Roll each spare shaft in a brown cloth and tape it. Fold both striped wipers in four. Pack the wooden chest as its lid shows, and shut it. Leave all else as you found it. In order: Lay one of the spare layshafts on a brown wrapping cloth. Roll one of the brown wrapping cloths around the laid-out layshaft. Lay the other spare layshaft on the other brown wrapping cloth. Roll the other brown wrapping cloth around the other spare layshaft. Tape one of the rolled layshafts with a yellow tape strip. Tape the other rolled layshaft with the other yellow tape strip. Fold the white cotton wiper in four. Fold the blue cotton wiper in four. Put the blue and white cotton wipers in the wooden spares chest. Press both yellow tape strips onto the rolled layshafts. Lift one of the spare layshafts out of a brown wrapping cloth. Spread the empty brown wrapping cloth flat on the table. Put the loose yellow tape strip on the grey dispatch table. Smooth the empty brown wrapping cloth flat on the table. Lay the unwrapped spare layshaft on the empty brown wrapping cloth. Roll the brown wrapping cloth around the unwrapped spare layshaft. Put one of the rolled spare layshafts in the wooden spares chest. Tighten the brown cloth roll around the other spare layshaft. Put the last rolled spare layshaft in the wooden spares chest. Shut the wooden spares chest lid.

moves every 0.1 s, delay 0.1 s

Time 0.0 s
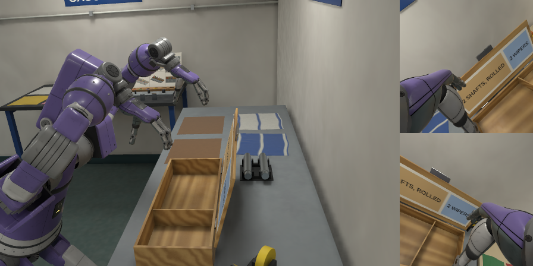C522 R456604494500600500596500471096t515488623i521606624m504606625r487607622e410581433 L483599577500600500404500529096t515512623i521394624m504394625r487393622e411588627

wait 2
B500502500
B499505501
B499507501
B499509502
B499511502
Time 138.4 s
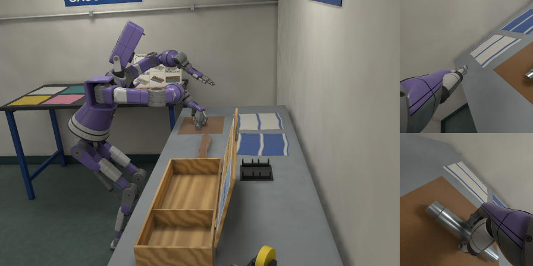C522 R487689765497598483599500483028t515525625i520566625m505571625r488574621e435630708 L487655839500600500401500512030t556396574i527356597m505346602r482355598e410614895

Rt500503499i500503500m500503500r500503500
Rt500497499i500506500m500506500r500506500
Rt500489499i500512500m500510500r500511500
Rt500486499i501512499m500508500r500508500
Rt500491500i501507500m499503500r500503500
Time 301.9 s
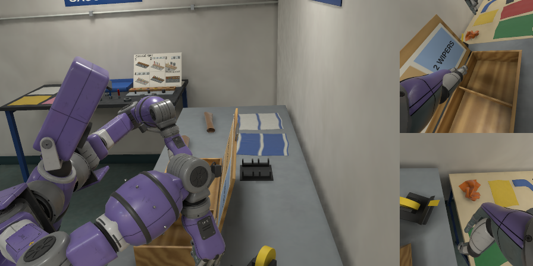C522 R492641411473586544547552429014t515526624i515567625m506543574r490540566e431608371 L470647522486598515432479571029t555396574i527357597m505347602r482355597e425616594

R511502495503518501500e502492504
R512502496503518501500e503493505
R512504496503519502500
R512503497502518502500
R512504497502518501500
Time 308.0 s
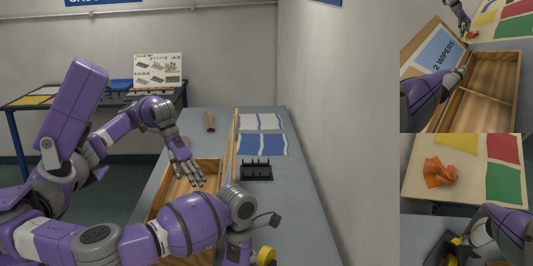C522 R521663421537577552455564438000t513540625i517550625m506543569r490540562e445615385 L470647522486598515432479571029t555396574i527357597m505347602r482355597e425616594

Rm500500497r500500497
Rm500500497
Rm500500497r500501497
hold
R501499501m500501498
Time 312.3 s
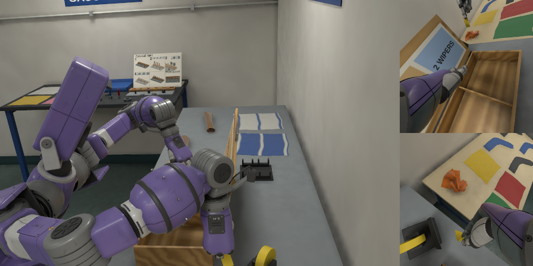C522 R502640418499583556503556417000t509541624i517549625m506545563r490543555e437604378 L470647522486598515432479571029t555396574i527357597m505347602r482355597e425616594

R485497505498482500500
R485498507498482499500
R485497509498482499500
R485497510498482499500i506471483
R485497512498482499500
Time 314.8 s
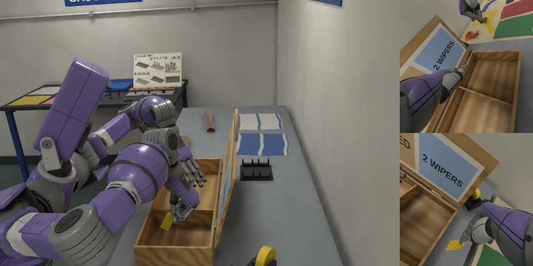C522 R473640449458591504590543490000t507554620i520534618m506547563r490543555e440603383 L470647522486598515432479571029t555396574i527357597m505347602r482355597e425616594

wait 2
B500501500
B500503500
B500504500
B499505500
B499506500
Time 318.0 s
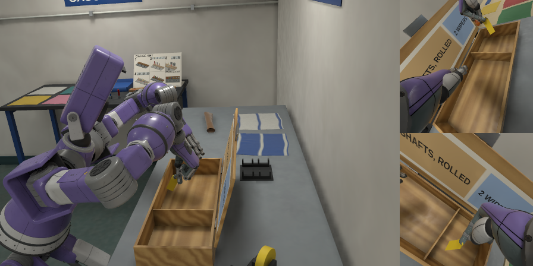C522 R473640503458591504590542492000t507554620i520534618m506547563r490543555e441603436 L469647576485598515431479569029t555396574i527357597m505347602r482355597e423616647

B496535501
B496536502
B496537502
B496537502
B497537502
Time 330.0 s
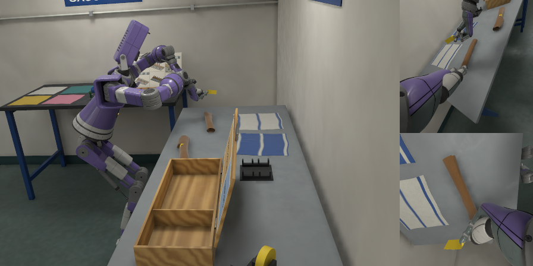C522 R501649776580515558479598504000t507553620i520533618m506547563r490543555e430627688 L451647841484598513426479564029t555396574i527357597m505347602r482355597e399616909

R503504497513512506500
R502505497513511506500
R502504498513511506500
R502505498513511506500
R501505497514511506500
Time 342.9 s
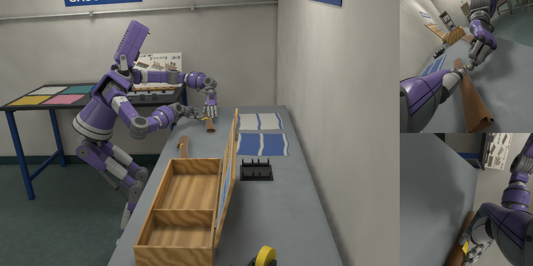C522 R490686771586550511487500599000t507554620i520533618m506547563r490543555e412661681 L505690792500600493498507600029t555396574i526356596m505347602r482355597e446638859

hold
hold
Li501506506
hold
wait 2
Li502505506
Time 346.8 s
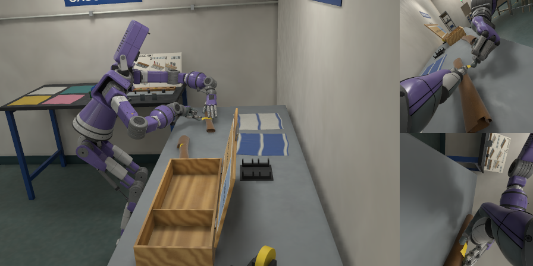C522 R487684771585550514483500599000t507554620i520533618m506547563r490543555e411660680 L504690792500600493498507600029t555396574i526356596m505347602r482355597e446638859

R501490498500489500500e506471491 Li501506506
R505490498501492500500t508489504i497518508m500498504r500498504e507476495
R506492499t507489503i497519508m500497507r500497506
R504496500500499501500t507489503i498516507m500497508r500498507
Rm500499507r500499506
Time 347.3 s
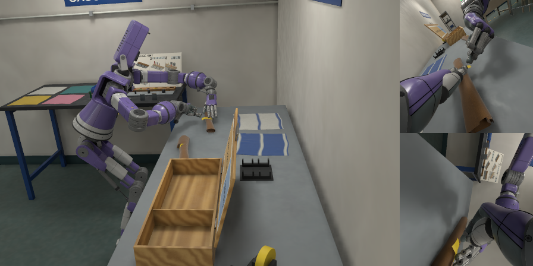C522 R488680771583550525471500596000t508549621i519541622m506544567r490541560e413649677 L505690792500600493498507600029t555396574i527357597m505347602r482355597e446638859

Rt506497501i500507503m500500502r500500502 Li501506506
Rt505495502i500507503m500500501r500500501 Li501505506
Rt505495502m500500501 Li501506507
Rt505495502i501507503r500500501 Li500506506
Li500505506
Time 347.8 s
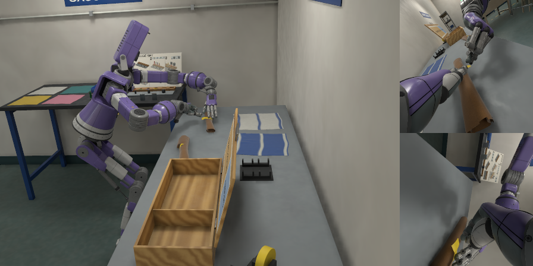C522 R488679771583550525471500596000t508547621i519544623m506543572r490541564e414649677 L505690792500600492498508600029t555396574i527357597m505347602r482355597e446638859

Rt504496501
Rt504498500i501505502m500500499
Rm500500498r500500498 Li501504505
Rm500500497r500500497
Rt503497501m500500497 Li501504504
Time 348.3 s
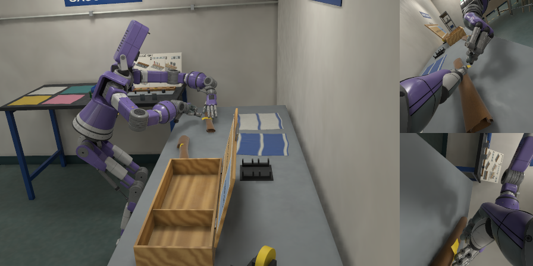C522 R488679771583550525471500596000t509548620i520544623m506544571r490541563e414649677 L505690792500600493498507600030t555396574i527356597m505347602r482355597e446638859

Ri501505502 Li500505505
Rr500501499 Li501503503
Rt502497501 Li501505504
Rm500500499 Li501505503
Li501508506
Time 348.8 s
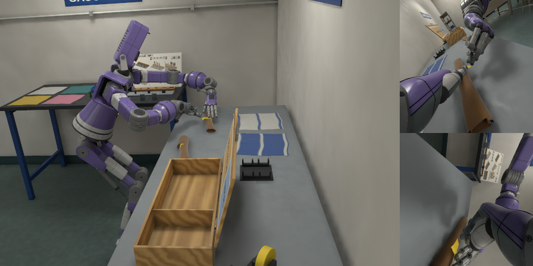C522 R488679771583550525471500596000t509547620i521546624m506544569r490542561e414649677 L505690792500600492498508600029t555396574i526358599m505347602r482355597e446638859

Li501502501
Li501504502
Li501506504
Li501505504
Li500506506
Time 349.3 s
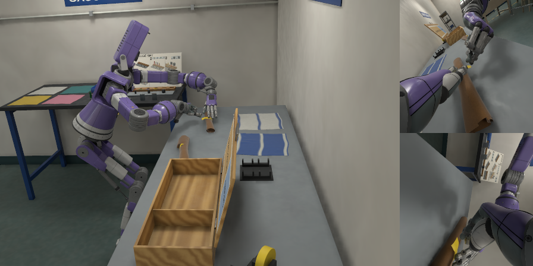C522 R488679771583550525471500596000t509547620i521546624m506544568r490542561e414649677 L505690792500600493498507600029t555396574i527358596m505347602r482355597e446638859

Ri501504501 Li500504505
Li500503505
Ri501503501 Li501504505
Li501504506
hold
hold
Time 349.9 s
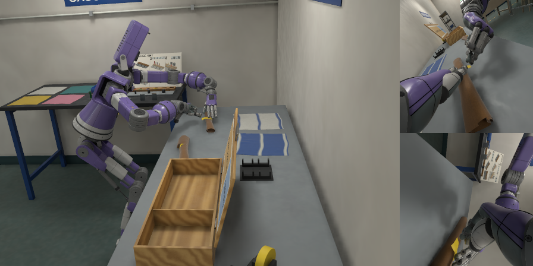C522 R488679771583550525471500596000t509546620i521545624m506544568r490542561e414649677 L505690792500600493498507600029t555396574i527357596m505347602r482355597e446638859

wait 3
Li500505505
hold
hold
Li500505506
Li500505506
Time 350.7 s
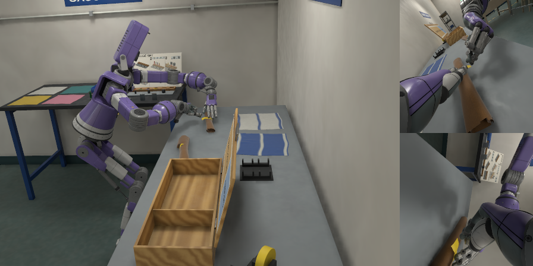C522 R488679771583550525471500596000t509546620i521546624m506544568r490542561e414649677 L505690792500600493498507600029t555396574i527356596m505347602r482355597e446638859

hold
R501500499
R503498495
R506497492
R509498492
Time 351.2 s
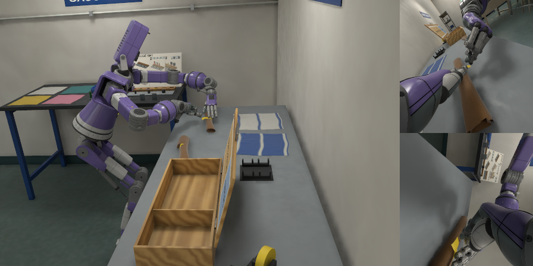C522 R489679769583550525471500596000t509546620i521546624m506544568r490542561e413648676 L505690792500600493498507600029t555396574i526356597m505347602r482355597e446638859

R511500495
R512501498
R511503500
R509504500 Li501505505
R506505500i500503501
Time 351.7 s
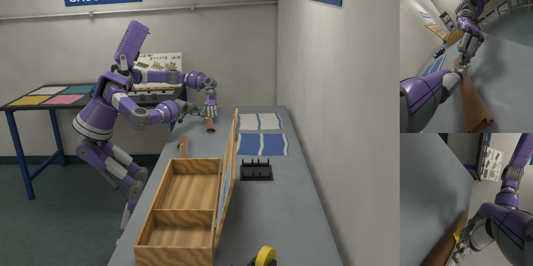C522 R495680768583550525471500596000t509546620i521546624m506544568r490542561e416648678 L505690792500600493498507600029t555396574i526356597m505347602r482355597e446638859

R503506500t503500501i499500500
R501506500t504512497i500487494
R499506500t506522492i503478488m500500499r500500499
R498505500t508526489i506475485m500501498r500500497
R497505500m500500497
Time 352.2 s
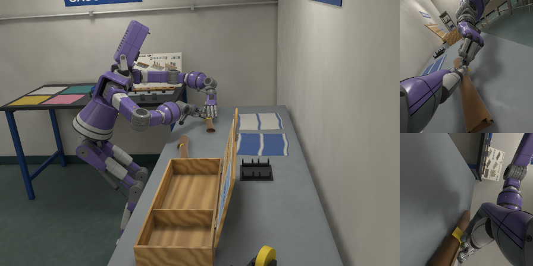C522 R495682769583550525471500596000t508552619i519537620m506544568r490542560e416649679 L505690792500600493498507600029t555396574i527356596m505347602r482355597e446638859

R497506500i505485490m500500497r500501497 Li500506506
R498506500i504487491m500500497
R498506500i504487491r500501498
R498506500t510519491m500500498e499497498
R499506500t510519492i503487491e500498499
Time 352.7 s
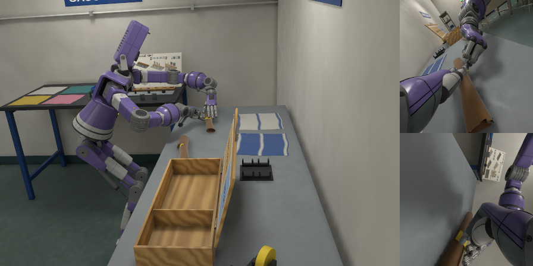C522 R494685768583550525471500596000t508554619i520534618m506546566r490543556e415650678 L505690792500600493498507600029t555396574i526357597m505347602r482355597e446638859

R500505499 Li501506507
R499506500t510520491
hold
Li501505506
hold
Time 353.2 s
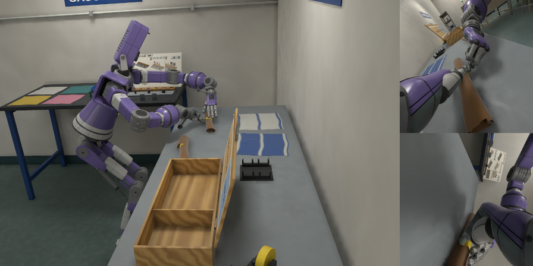C522 R493687768583550525471500596000t507554620i520535619m506547566r490543556e415651678 L505690792500600492498508600029t555396574i527357597m505347602r482355597e446638859

Ri503486490
Li500504505
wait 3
Li501503503
Li501503502
Li501506504
hold
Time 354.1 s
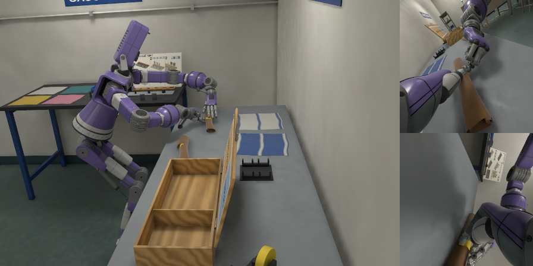C522 R493687768583550525471500596000t507554620i520534618m506547566r490543556e415650678 L505690792500600492498508600029t555396574i526357598m505347602r482355597e446638859

Li501502500
Li501504503
Li501505504
Li500507507
hold
Li500505506
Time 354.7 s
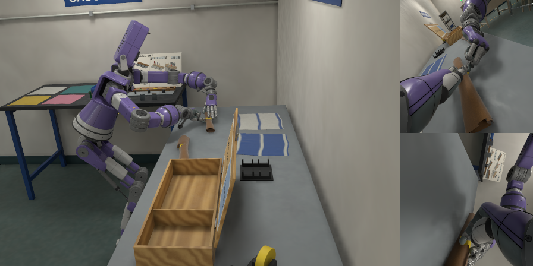C522 R493687768583550525471500596000t507554620i520534618m506547566r490543556e415650678 L504690792500600493498507600029t555396574i527357596m505347602r482355597e446638859

Li500505506
Li500507508
Li501506508
Li501506507
hold
Li501504505
hold
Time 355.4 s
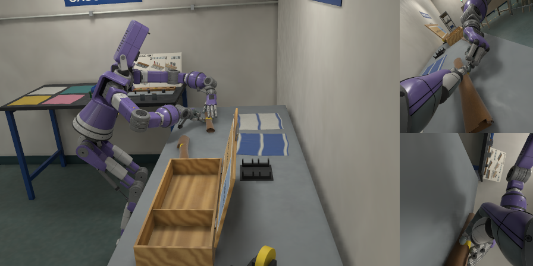C522 R493687768583550525471500596000t507554620i520534618m506547566r490543556e415650678 L505690792500600492498508600029t555396574i527357597m505347602r482355597e446638859

hold
Li500505505
hold
hold
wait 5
Li500505506
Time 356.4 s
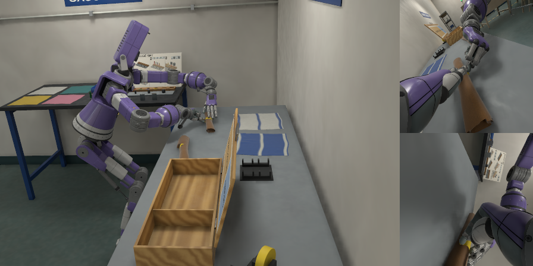C522 R493687768583550525471500596000t507554620i520534618m506547566r490543556e415650678 L505690792500600493498507600030t555396574i527356596m505347602r482355597e446638859

hold
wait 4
Rt507497501i500505502m500495498r500497501
Rt505486504
Ri500505502m500495498r500497502
Ri500506502m500496498r500497502 Li501504504
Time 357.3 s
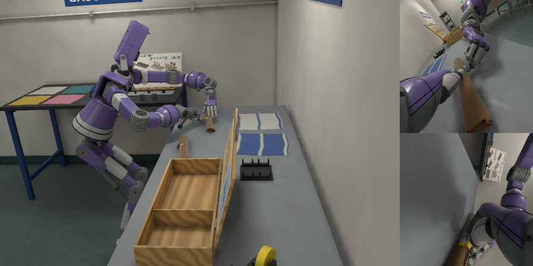C522 R493687768583550525471500596000t508547622i520536619m506543565r490540557e415650678 L505690792500600493498507600029t555396574i526356597m505347602r482355597e446638859

Ri500506502
Li501506505
Ri500506501
Li501506506
Li501507507
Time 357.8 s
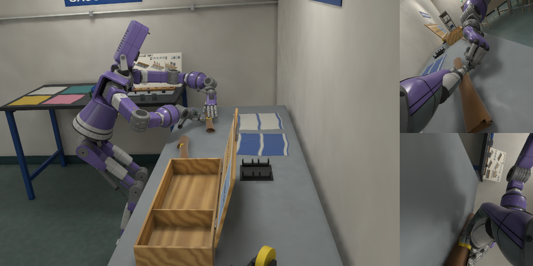C522 R493687768583550525471500596000t508546622i520537617m506540564r490538559e415650678 L504690792500600493498507600029t555396574i527357596m505347602r482355597e446638859

Ri500506501 Li501506506
hold
Li501505506
Li501506507
R501501500500499500500 Li501506507
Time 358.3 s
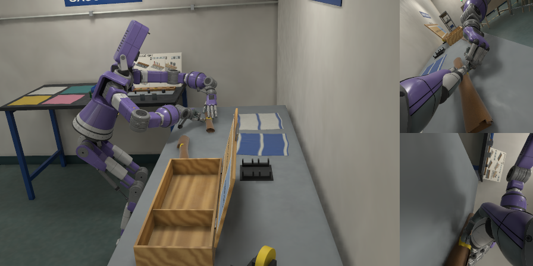C522 R493687768583550525471500596000t508546622i520538615m506540564r490538559e415650678 L505690792500600493498507600029t555396574i527357596m505347602r482355597e446638859

hold
R501501502500498500500
R502502503500497500500 Li500505506
R503502504500496500500
R504502504500496500500
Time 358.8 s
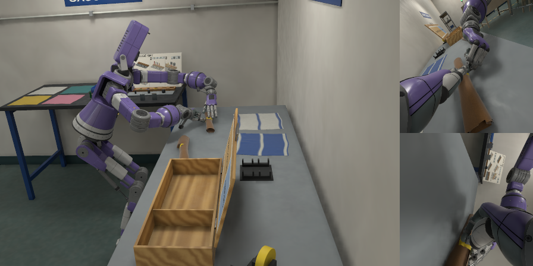C522 R494688769582550528467500595000t508546622i520539615m506540564r490538559e415651679 L505690792500600492498508600029t555396574i526357597m505347602r482355597e446638859

R505502504500496500500
R507502502
R507502502 Li503505505
Li504504504
R503501501 Li505504504
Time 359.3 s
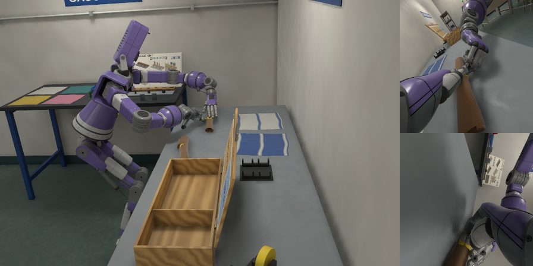C522 R495688771581550532463500593000t508546622i520539615m506540564r490538559e417652681 L505690792500600492497508600029t555396574i524357598m505347602r482355597e446638859

Li506504504
hold
Li506504504
hold
Li506504504
hold
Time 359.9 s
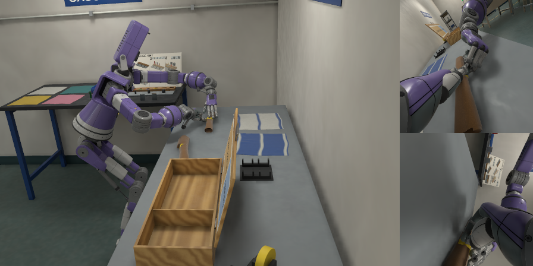C522 R495688771581550532463500593000t508546622i520539615m506540564r490538559e417652681 L505690792500600493497507600029t555396574i526357597m505347602r482355597e446638859

hold
hold
hold
hold
hold
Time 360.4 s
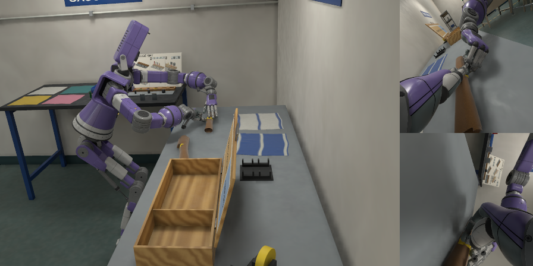C522 R495688771581550532463500593000t509546622i520539615m506540564r490538559e417652681 L505690792500600493497507600029t555396574i527357597m505347602r482355597e446638859

hold
hold
hold
hold
hold
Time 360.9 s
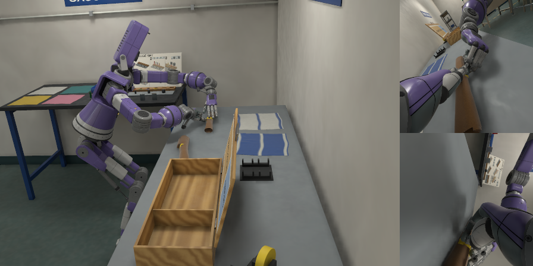C522 R495688771581550532463500593000t508546622i520539615m506540564r490538559e417652681 L505690792500600493497507600029t555396574i527357597m505347602r482355597e446638859

hold
hold
hold
hold
hold
hold
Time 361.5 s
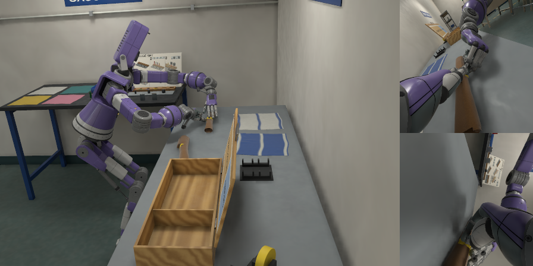C522 R495688771581550532463500593000t508546622i520539615m506540564r490538559e417652681 L505690792500600493497507600029t555396574i527357597m505347602r482355597e446638859

hold
hold
hold
hold
Li504505505
hold
hold
Li503504505
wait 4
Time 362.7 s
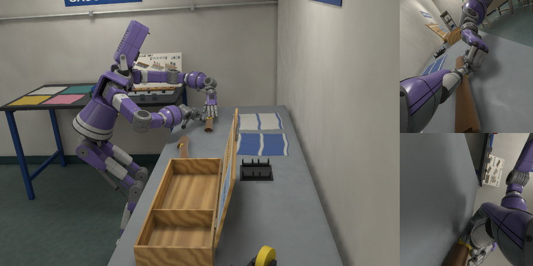C522 R495688771581550532463500593000t508546622i520539615m506540564r490538559e417652681 L505690792500600492497508600029t555396574i527357597m505347602r482355597e446638859

hold
Li503504504
hold
hold
R491498500t507484503i497518509m500503510r500501506
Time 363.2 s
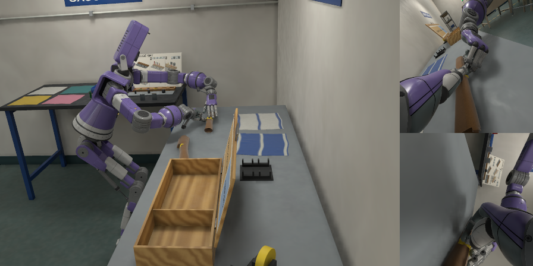C522 R495688771581550532463500593000t508546622i520539615m506540564r490538559e417652681 L505690792500600492497508600029t555396574i527357597m505347602r482355597e446638859

R482495499t508475503i497528510m500505509 Li504505504
R480488497t507475502i497528509m500503509 Li502505504
R484481495t503488501i497517503m500500502r500502503 L500502500
R490476494t500498500m500499501 L502498502i498504504
R494474495t500502500 L503491504i497504505
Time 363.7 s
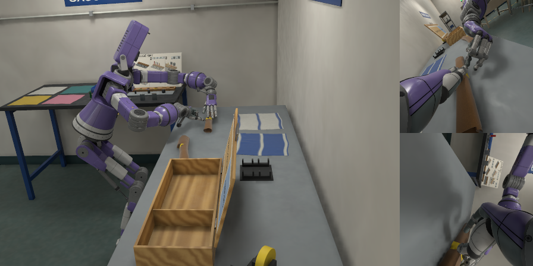C522 R488682769581550532464500593019t515522625i516568625m506543574r490539565e412647675 L504690792500600493499507600029t555396574i531357596m505347602r482355597e446638859

R497472495 L505482508502499500500
R499474496499499499500 L505475512501497500500i497501501
R501482498495497495500 L503472519502492500500i498497497
R504492501491494491500e505493501 L501472526502488500500i499496496
R505497502489492488500 L499473531502486500500
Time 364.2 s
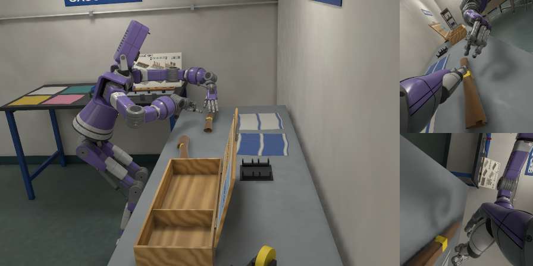C522 R487670767582548532462504592018t515524624i515569626m506543574r490540566e411643674 L506681797500600495493505600027t555396574i527360600m505347602r482355597e446633863

R505497502489491487500 L498475534502486500500e485481534
R505496502489492488500 L498477533502486500500
R505496503488492488500 L498478532502486501500
R505496503488491488500 L498481527501485501500
R505496503489491488500 L498485520501485501500
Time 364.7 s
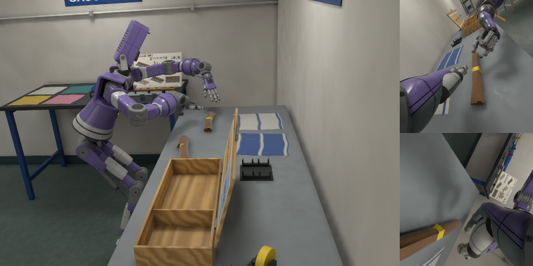C522 R490668768586536536453530583018t515524624i515569626m506543574r490540566e414641675 L505668814501600499468501595029t555396574i527357597m505347602r482355597e438625878

R505496502489491488500 L498487514501484501500
R504496502488491488500 L499488510502484501500
R504495502488491488500 L500489509501485501500
R505495503489491488500 L500489509501485501500e493487508
R505496504489491488500 L499490509501484501500
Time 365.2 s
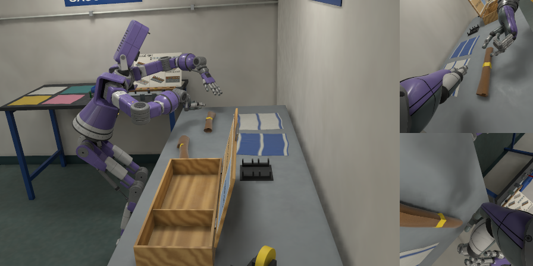C522 R492665770586524545450556566018t515524624i515569626m506543574r490540566e417640677 L503661822499600501443499582029t555396574i527357597m505347602r482355597e433620885

R504496503489491489500 L499491507501485501500
R504496503489490489500 L499492507501485502500
R504496503489490489500 L500491506501485501500
R504496504488490489500 L500492506501484501500
R503496503488491489500 L500494506501484501500
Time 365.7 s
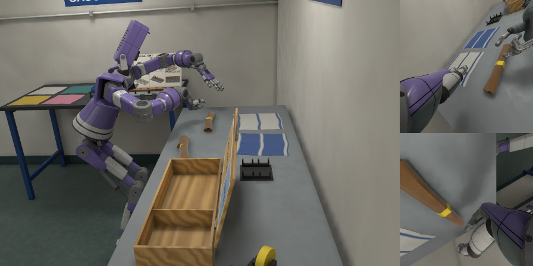C522 R494662772581515557456579542018t515524624i515569626m506543574r490540566e421638680 L503656826496600502421496561029t555396574i527357597m505347602r482355597e429614888

R503496503488490489500 L500494505501484501500
R503496503489490489500 L500494504501485501500e498490499
R504496503489490489500e506493503 L500495503501485501500e500489497
R503497503489490489500 L500496502501485501500e499489497
R503496504488489490500 L500498501501486501500e501492496
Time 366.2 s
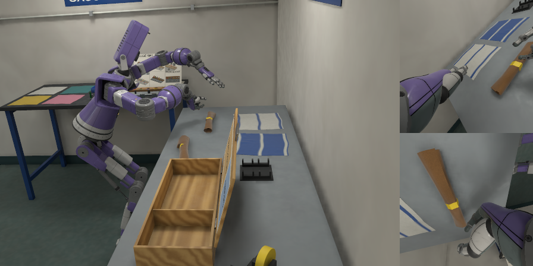C522 R495660774573511567467592521018t515524624i515569626m506543574r490540566e423637681 L503653828494600502408493539029t555396574i527357597m505347602r482355597e428610888

R502498504488489490500 L499499501501488501500
R503497504488489490500 L500499500501491501500
R503498503489490490500 L500500501501494501500
R503497503489490490500 L500500500
R502498503488489490500 L500500500500499500500
